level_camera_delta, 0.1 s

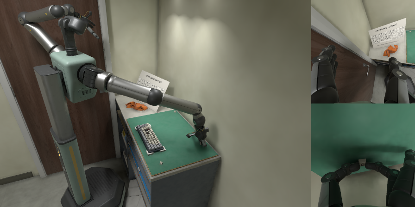R 340 853 976, 24 96 17, -27 -10 96, 10, tips 0 -16 129, 23 98 133, 0 12 130, -23 98 133. L -466 196 1483, 45 64 62, 47 42 -78, 126, tips 0 76 145, 23 -74 147, 0 -74 147, -23 -74 147. Base. Camera 871, 1 48 88, 100 -2 0

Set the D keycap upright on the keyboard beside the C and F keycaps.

R494501498500500500490t500502499i500494504m500497499r500494504 L500500500500500500500 B500500500
